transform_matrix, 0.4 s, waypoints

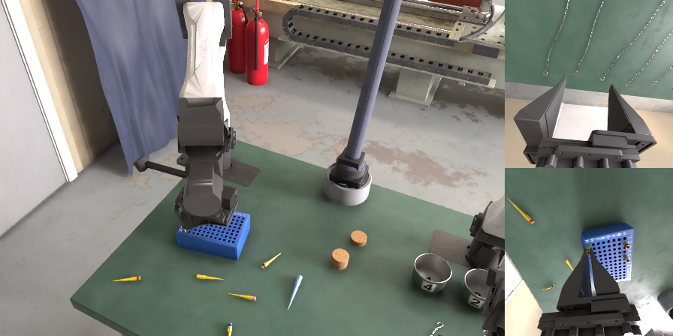R 297 -225 65, 0 -5 -100, -98 -19 1, 6. L 398 296 120, -2 2 -100, 4 100 2, 75. Camera 767 165 730, -67 -35 -66, -46 89 0
right matrix: 0.191 -0.982 -0.002 0.297 -0.980 -0.191 -0.052 -0.225 0.051 0.012 -0.999 0.065; gripper: 0.006
left matrix: -0.999 0.043 -0.023 0.398 0.043 0.999 0.021 0.296 0.024 0.020 -1.000 0.120; gripper: 0.075

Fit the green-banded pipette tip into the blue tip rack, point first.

right matrix: 0.191 -0.982 0.000 0.297 -0.980 -0.191 -0.053 -0.225 0.052 0.010 -0.999 0.059; gripper: 0.017
